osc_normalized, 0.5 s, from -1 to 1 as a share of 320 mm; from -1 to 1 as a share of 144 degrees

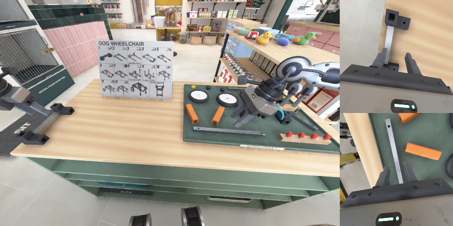R 394 -295 88, 7 33 -94, 98 -22 0, 38. L 523 472 93, 26 -4 -97, -16 -99 0, 50. Base. Head -7 43. Camera 122 -10 409, 72 -9 -69, -12 -99 0

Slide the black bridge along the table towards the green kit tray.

[0.000, 0.000, 0.000, 0.000, 0.000, 0.000, 0.31, -0.080, 0.093, -0.001, -0.003, 0.000, 0.007, 0.08, 0.000, 0.000, 0.000, 0.000, 0.000]
